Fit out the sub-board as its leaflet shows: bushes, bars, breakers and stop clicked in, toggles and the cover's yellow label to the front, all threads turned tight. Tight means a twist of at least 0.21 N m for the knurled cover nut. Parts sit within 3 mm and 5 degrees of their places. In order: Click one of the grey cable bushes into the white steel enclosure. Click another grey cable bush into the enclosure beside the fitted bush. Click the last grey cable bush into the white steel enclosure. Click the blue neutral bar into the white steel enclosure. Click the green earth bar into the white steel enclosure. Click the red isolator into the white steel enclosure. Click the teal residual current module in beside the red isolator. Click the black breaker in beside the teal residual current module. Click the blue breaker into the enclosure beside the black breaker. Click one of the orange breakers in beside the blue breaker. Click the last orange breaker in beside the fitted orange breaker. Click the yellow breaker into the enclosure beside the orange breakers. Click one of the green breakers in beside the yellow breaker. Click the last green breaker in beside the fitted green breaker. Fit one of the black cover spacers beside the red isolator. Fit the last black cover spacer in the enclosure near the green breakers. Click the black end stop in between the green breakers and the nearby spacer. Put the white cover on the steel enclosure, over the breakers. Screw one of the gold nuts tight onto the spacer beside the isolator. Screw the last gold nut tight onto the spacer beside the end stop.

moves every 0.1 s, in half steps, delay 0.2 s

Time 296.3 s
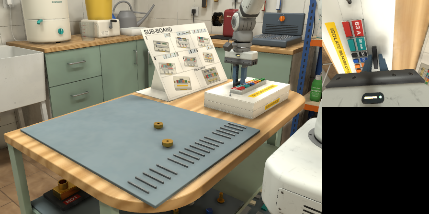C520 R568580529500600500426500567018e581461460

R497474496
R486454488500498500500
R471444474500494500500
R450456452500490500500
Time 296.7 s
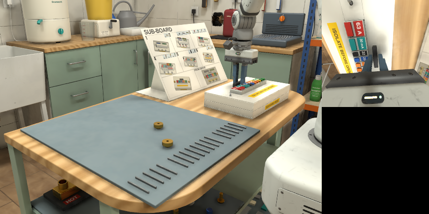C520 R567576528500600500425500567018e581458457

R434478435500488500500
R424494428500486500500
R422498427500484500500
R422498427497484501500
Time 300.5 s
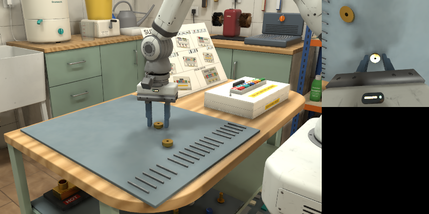C520 R493591457500600500402500521040e537457428

hold
R500500500500500500460
hold
hold
hold
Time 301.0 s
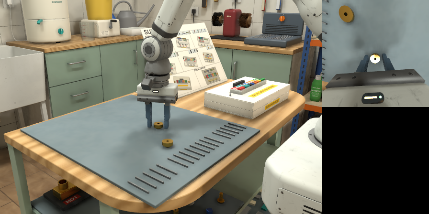C520 R493592457500600500402500521033e537457428

hold
hold
R500496500
R500486500
R502472501
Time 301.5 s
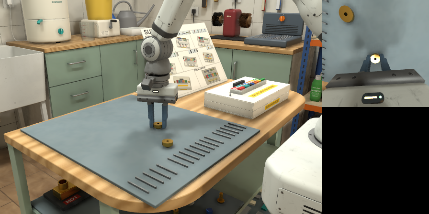C520 R493592457500600500402500521027e537457428

R502448501
R502426501
R509414504
R522416513498496499500
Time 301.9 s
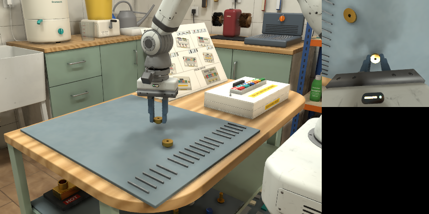C520 R493583457500600500402500521026e543452424

R547436531498494499500
R571458547500492500500
R587478555501490498500
R592488557501488498500
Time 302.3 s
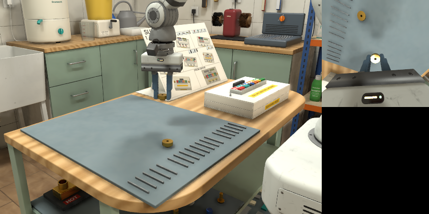C520 R500568462500600499402500518026e554445422

R592494557500488500500
R591492559500488500500
R594492558501488498500
R594494558501490498500
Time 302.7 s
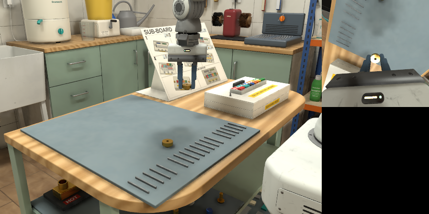C520 R517566473499600500401500511026e562442424

R593494560501490498500
R591494559500488500500
R587494555500488500500
R575496547501492498500
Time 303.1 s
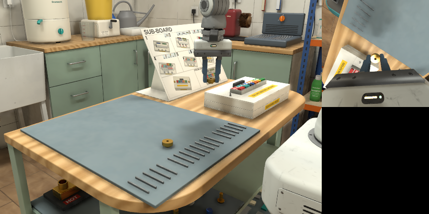C520 R539564487500600499400500502026e573442430

R549506531501494498500
R523514516
R508512506
hold
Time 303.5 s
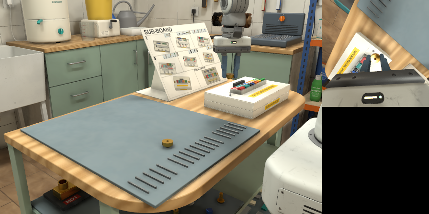C520 R553564496500600499400500496026e577443434

hold
hold
hold
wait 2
R502508501
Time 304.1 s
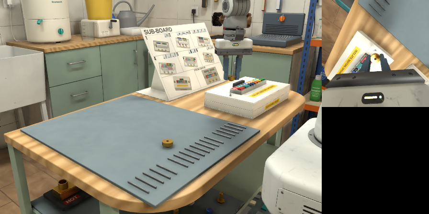C520 R553565496500600500400500496026e577443434

R501518503
R501532503
R500540500
R501538498
R501528498
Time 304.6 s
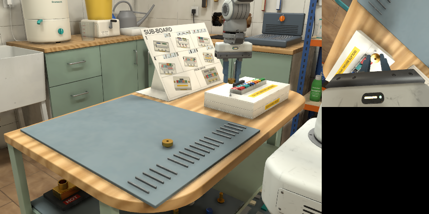C520 R553569497500600500400500496026e576444437

R500520500
R500516500
R500516500
R500514500
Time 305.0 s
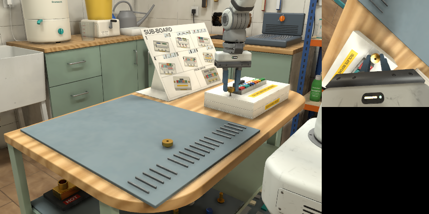C520 R553576496500600500400500496027e574447441

hold
hold
R499504502500546500500
R499506502502592501500
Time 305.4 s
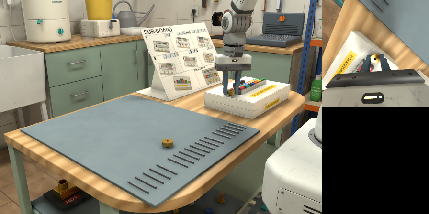C520 R554578496500600500400500496026e574448442

R499506502502610501500
R499504502500612500500
R500504500500612500500
R500506500500612500500
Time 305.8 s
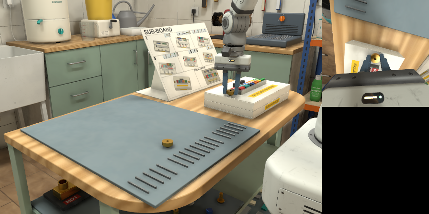C520 R554578496500600500412500547026e574448442

R500506500500612500500
R500506500500612500500
R500506500500612500500
R500504500500614500500
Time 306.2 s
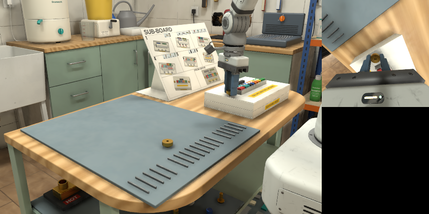C520 R554578496500600500474500597026e574448442

R500504500500614500500
R500506500501612498500
R500506500501612498500
R500504500500612500500
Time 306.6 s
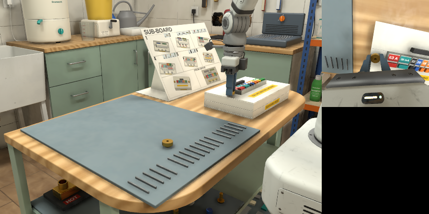C520 R554578496499600500554500584026e574448442

R500504500500612500500
R500504500500612500500
R500504500500612500500
R500504500500612500500
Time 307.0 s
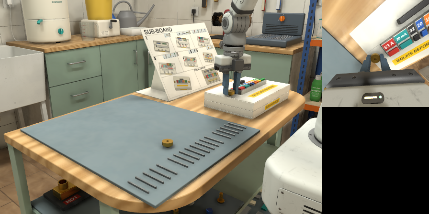C520 R554578496500600500600500508026e574448442

R500504500500612500500
R500504500500614500500
R498504499500614500500
R498504499501612498500
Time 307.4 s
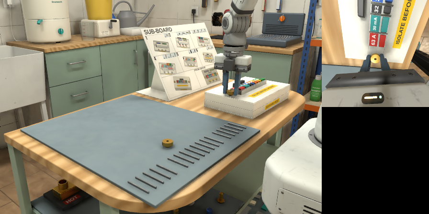C520 R554578496500600500580500440026e574448442

R498504499501612498500
R498504499500612500500
R498504499500612500500
R497504501500612500500
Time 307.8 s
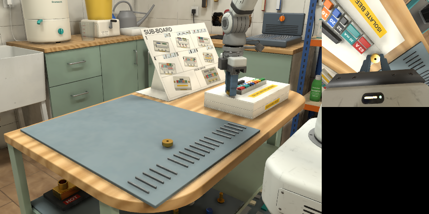C520 R554578496500600500500500400026e574448442

R499504502500612500500
R499504502502606501500
R499504502502568501500
hold
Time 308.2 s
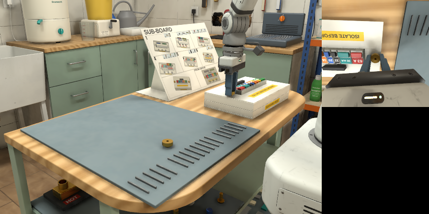C520 R554578496500600500427500432026e574448442

hold
hold
R499504502500500500510
R499504502500500500509
hold
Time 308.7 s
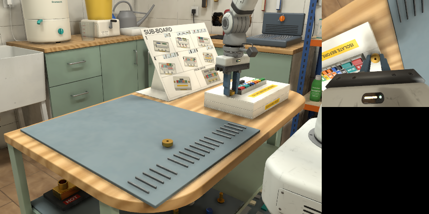C520 R554578496500600500415500447026e574448442

hold
R500500500
hold
R500500500500478500500
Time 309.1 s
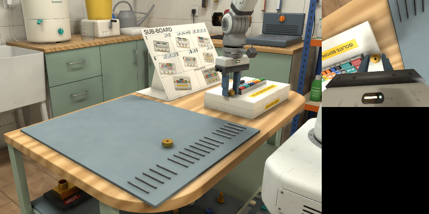C520 R554579497500600500415500447036e574448443

R500500500500436500500
R500500500500406500500
R500500500500396500500
R500500500500394500500
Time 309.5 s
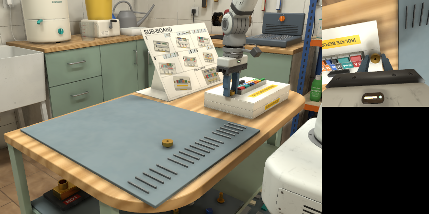C520 R554579496500600500435500424035e574448443

R500500500500394500500
R500498500500394500500
R500498500500394500500
R500500500498394499500
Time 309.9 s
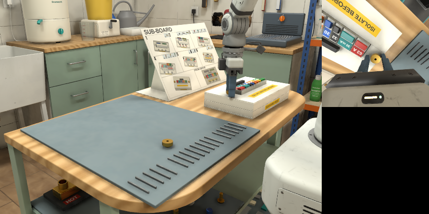C520 R553579497500600500517500402035e574448442

R500500500498396499500
R500500500499396502500
R501500498499394502500
R501500498500394500500
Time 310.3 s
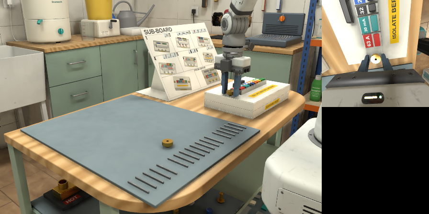C520 R553579497500600500582500442035e574448442

R500500500500394500500
R500500500500394500500
R500500500500396500500
R500500500500396500500
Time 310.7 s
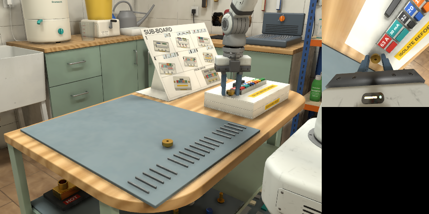C520 R554579496500600500598500518035e574448442

R500500500498394499500
R500500500498394499500
R500498500500394500500
R500498500500394500500
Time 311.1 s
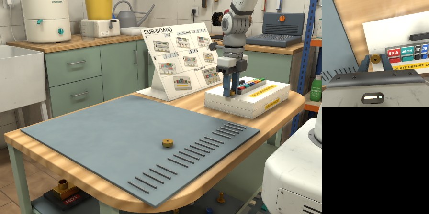C520 R553579496500600500557500582035e574448443

R500500500500396500500
R500500500499396502500
R500500500499394502500
R500500500500394500500
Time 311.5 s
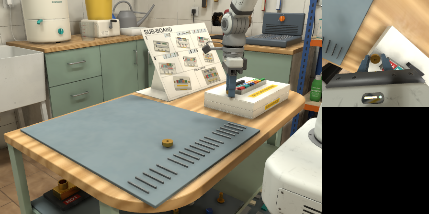C520 R553579496500600500493500600035e574448442

R500500500500394500500
R500500500500394500500
R502500501500396500500
R500500500500396500500
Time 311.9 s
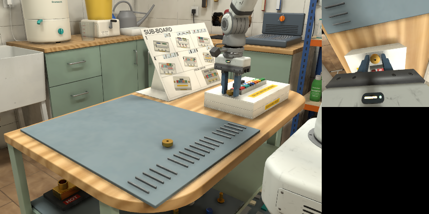C520 R553579496500600500418500557035e574448443

R500500500500394500500
R501498498500418500500
R501498498500460500500
R500500500
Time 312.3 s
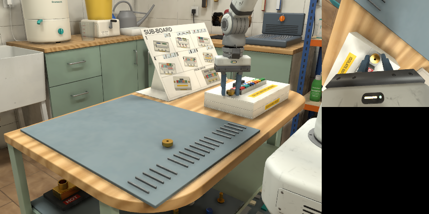C520 R554579496500600500401500489035e574448442

hold
hold
R500498500500500500465
hold
R500500500
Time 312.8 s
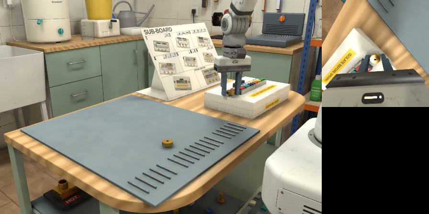C520 R553579496500600500401500485035e574448442

hold
hold
hold
R498500499499524502500
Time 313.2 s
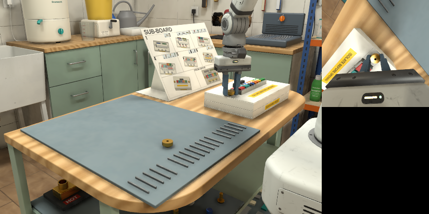C520 R554579496501600500401501485026e574448442

R498500499500566500500
R498500499500594500500
R498500499500604500500
R498500499500606500500
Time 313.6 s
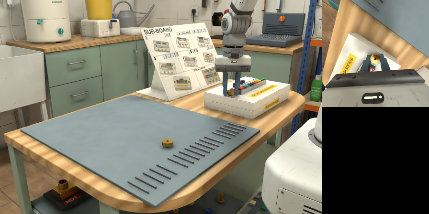C520 R554579496500600500403500525026e574448442

R498500499502606501500
R498500499500606500500
R498500499500608500500
R498500499500608500500
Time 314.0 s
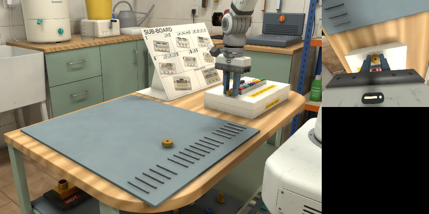C520 R554579496500600500449500586026e574448443

R498500499500606500500
R497500501500606500500
R497500501501606498500
R497500501501606498500
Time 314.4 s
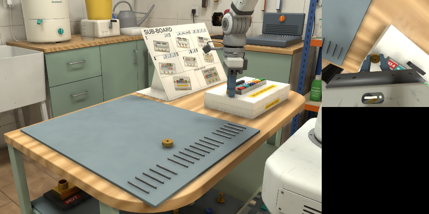C520 R554579496500600500525500597026e574448443

R497500501502606501500
R497500501502608501500
R499500502500608500500
R499500502500606500500
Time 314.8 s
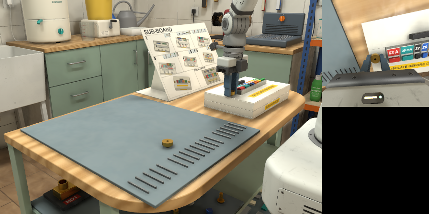C520 R554579496500600500586500551026e574448442

R499500502501606498500
R499500502501606498500
R499500502501606498500
R499500502501606498500
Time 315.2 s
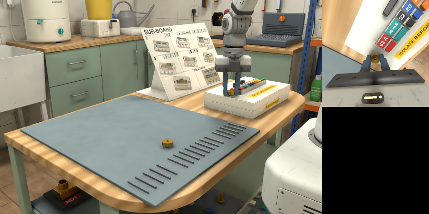C520 R554579496500600500599500485026e574448443

R499500502500606500500
R499500502500606500500
R500500500501606498500
R500500500501606498500
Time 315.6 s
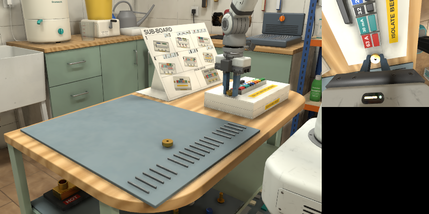C520 R554579496500600500559500420026e574448443

R500500500500606500500
R500500500502606501500
R500500500503606499500
R500500500501606498500
